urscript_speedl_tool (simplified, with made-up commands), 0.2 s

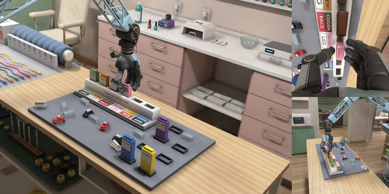R -37 717 1544, 3 100 4, 66 -5 75, 31, tips 0 -29 176, 30 25 178, 0 26 179, -30 25 178. Camera 1692, 3 44 90, 100 -8 0

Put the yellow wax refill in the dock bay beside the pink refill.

speedl(in_tool([-0.027, -0.019, -0.089, 0.00, 0.00, 0.00]), a=5)
rq_move(168)
set_thumb([0.000, -0.033, 0.000])
set_index([0.000, 0.028, 0.000])
set_middle([0.000, 0.031, -0.005])
set_ring([0.000, 0.037, 0.000])
